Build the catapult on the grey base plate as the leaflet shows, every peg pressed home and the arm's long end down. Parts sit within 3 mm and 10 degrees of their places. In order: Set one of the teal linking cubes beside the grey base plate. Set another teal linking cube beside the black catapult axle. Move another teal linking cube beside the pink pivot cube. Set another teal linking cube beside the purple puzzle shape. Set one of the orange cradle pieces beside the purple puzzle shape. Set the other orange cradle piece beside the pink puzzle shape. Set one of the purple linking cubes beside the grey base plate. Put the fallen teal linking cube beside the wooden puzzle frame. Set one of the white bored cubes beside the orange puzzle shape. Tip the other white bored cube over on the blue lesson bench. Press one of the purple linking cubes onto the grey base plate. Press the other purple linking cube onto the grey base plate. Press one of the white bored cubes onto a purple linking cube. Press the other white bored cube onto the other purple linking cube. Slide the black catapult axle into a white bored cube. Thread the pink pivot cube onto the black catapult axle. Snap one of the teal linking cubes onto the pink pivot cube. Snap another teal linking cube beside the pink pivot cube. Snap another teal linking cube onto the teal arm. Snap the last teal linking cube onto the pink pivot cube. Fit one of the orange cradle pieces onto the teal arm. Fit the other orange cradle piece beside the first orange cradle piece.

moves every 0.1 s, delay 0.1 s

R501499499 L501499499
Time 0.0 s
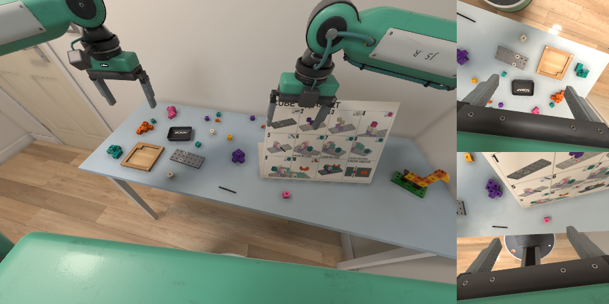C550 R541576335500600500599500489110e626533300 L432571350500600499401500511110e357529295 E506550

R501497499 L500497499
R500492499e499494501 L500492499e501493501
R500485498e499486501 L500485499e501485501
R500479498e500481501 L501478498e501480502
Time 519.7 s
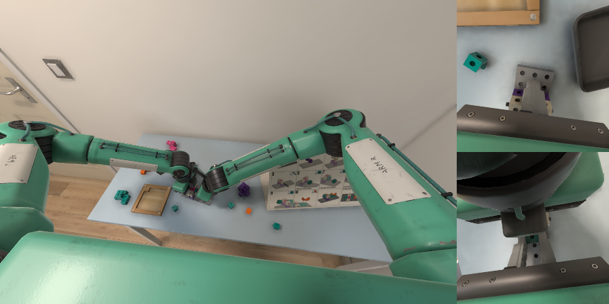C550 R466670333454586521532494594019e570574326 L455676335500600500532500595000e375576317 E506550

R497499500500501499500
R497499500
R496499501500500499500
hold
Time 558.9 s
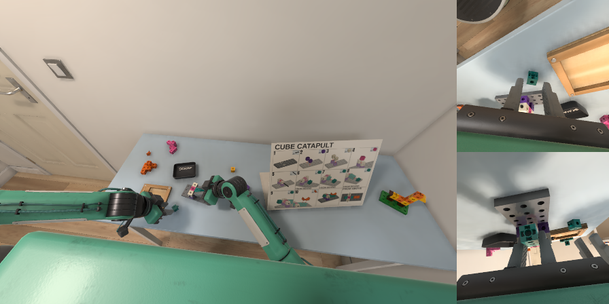C550 R464670333428565525467500405019e558656246 L439668312531590529432500573032e344573274 E506550

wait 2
L505509503
L508518506499501500500
L509520507
L507516505
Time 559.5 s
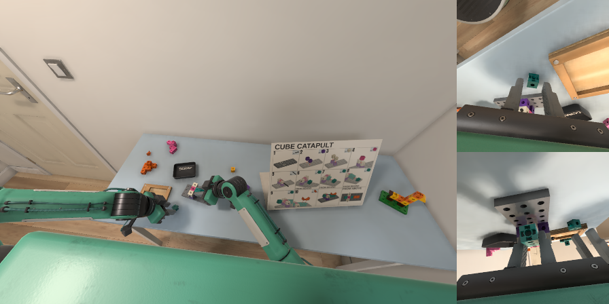C550 R464670333428565525467500405019e558656247 L441672314531591528432500574032e345576277 E506550

L504509502
hold
hold
hold
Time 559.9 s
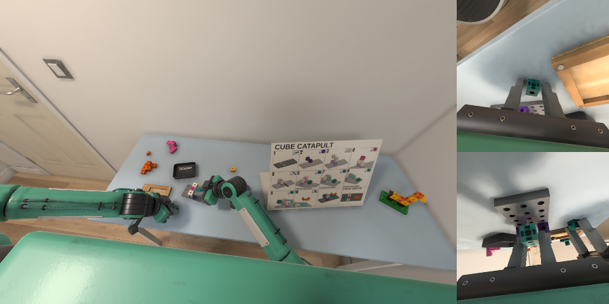C550 R464670333428565525467500405019e558656246 L442677315532591528433501574032e347579281 E506550

hold
L501499499500500500497
L501499499500500500496
hold
L501499499500500500497
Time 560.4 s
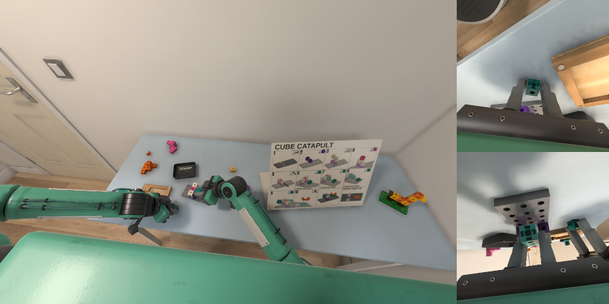C550 R464670333428565525467500405019e558656246 L442677315532591528433501574028e347579281 E506550

hold
L500499499500500501497
hold
L501499499500500500497
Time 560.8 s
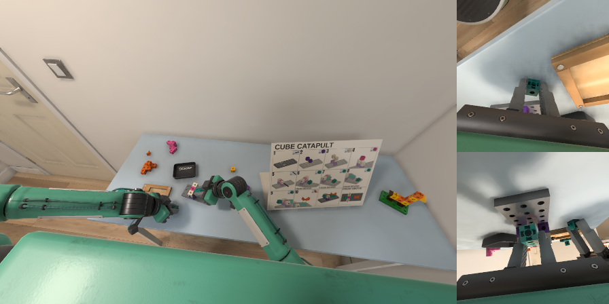C550 R464670333428565525467500405019e558656246 L442677315531591528433500574022e347579281 E506550

hold
hold
L500493499e499494501
L501481499
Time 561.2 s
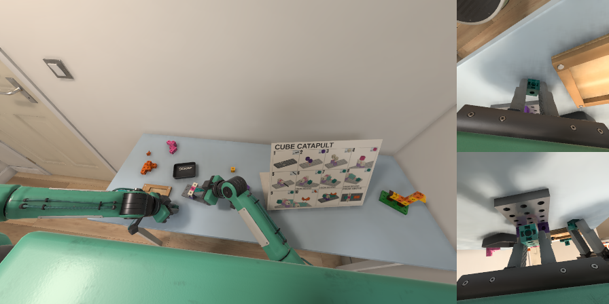C550 R464670333428565525467500405019e558656246 L442677315531591528433501574019e347579281 E506550

L503478505500506501500
L505485516498517503500
L506492522497526505500
L507494523496532504500
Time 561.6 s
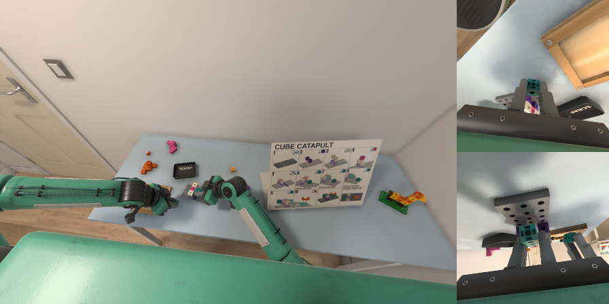C550 R464670333428565525467500405019e558656247 L443669320533592521446500584019e347574283 E506550

L506494521496535502500
L506494519497535500500e515487528
L506494517497534499500
L506493518497532497500
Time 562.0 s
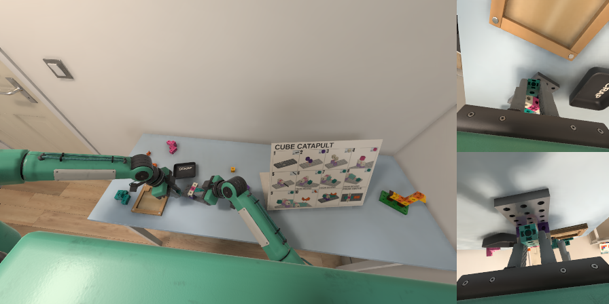C550 R464670332428565525467500405019e558656246 L446668329536593499494504600019e353569294 E506550

L507495517498526496500
L509498514499520496500
L511502508500513497500
L513507500
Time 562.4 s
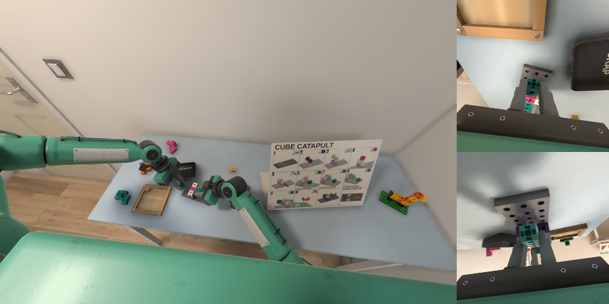C550 R464670332428565525467500405019e558656246 L449667337538591483530505595019e359568303 E506550

L512508495501501499500
hold
L502500498500500500500
hold
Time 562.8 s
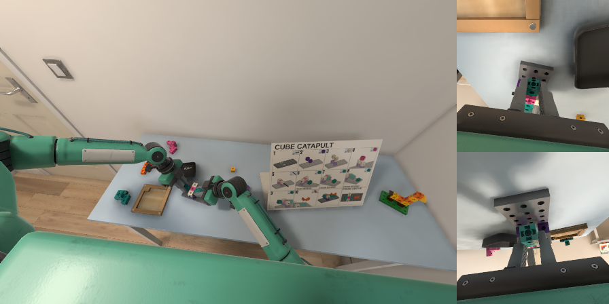C550 R464670332428565525467500405019e558656246 L452669336538591483532504595019e361571306 E506550

hold
hold
L502500498
L503500498
L504499498501499500500
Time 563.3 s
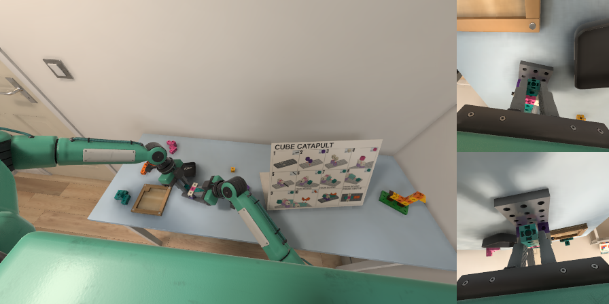C550 R464670332428565525467500405019e558656246 L453670336538591482532505594019e362571306 E506550

L504499498
L502499499500500500500e503497504
L501499499e503497504
Le501500501
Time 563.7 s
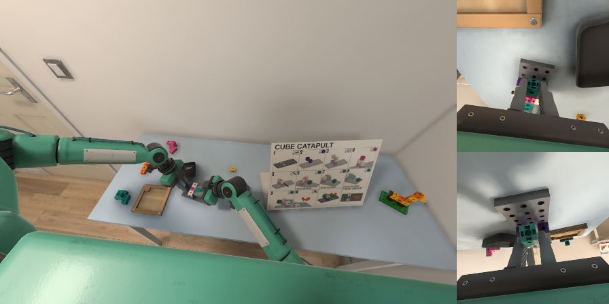C550 R464670332428565525467500405019e558656246 L454669335539591483532504595019e362570307 E506550

hold
hold
L501499499500500500495
hold
hold
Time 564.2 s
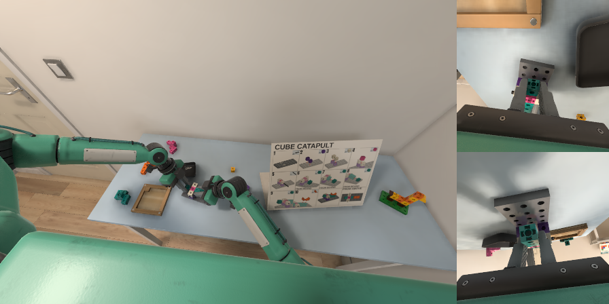C550 R464670332428565525467500405019e558656246 L454670335539591483532504595019e362570307 E506550

L501499499
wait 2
L502499499500500501507
L503500499
hold
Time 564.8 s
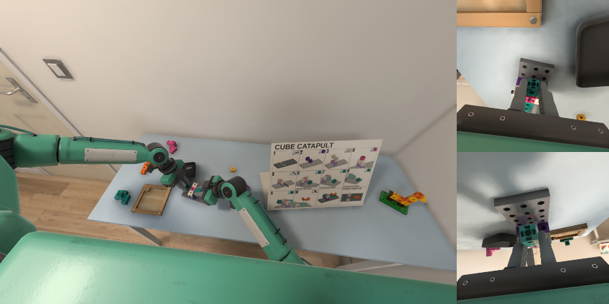C550 R464670332428565525467500405019e558656246 L454670335538591483532505595019e363570307 E506550

L502499499
L502498499
hold
hold
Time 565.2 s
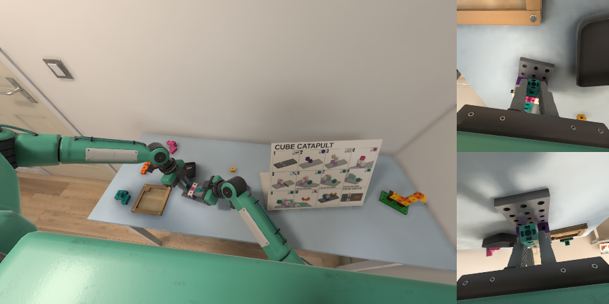C550 R464670332428565525467500405019e558656246 L454670335538591483532505595019e363570308 E506550

L502499499
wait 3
L503499498500499500505
L504499498
L505499498
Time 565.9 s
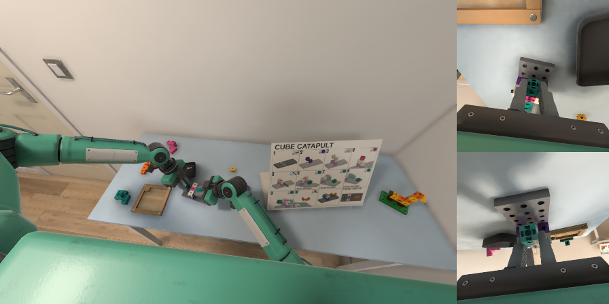C550 R464670332428565525468500405019e558656246 L455669335538591483532505595019e363570308 E506550

L506499498
L506499497
L506499497
hold
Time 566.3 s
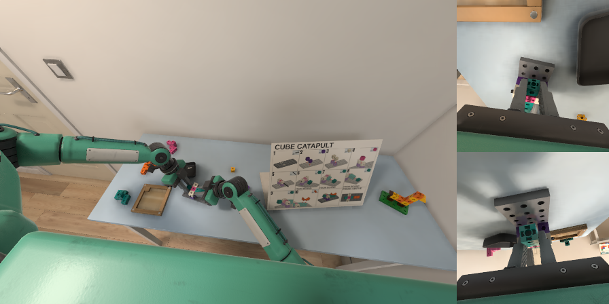C550 R465670332428565525468500405019e558656246 L455669335537591483531505595019e364570308 E506550

hold
L503499498
L502499499
L501499499
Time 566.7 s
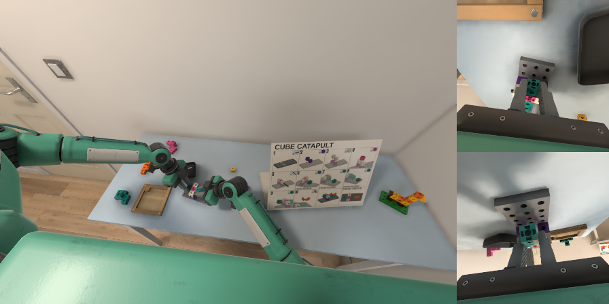C550 R464670332428565525468500405019e558656246 L455670335537591483531505595019e364570308 E506550

hold
hold
hold
L504499498501500499490
L505499498502500499500
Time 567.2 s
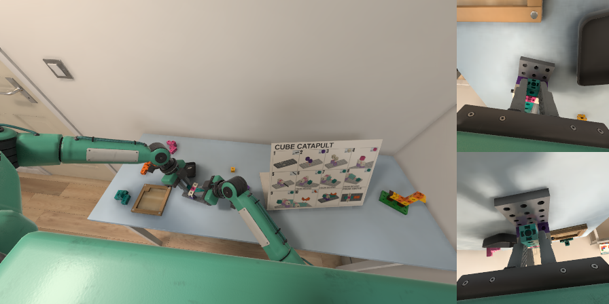C550 R464670332428565525468500405019e558656246 L455670335537591483532505595019e364570308 E506550

L506499497502500498500
L508499497502500498500
L509499496502500498500
L510499496
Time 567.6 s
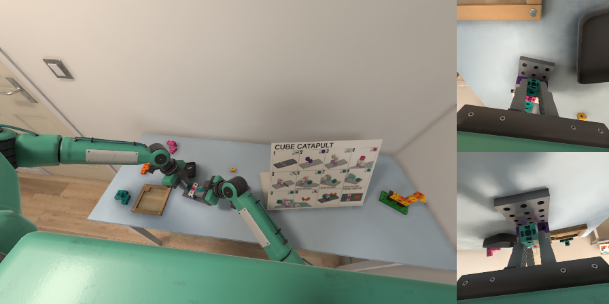C550 R465670332428565525467500405019e558656246 L456669335538591485532502595019e363571308 E506550

L510500496
L510500495
hold
hold
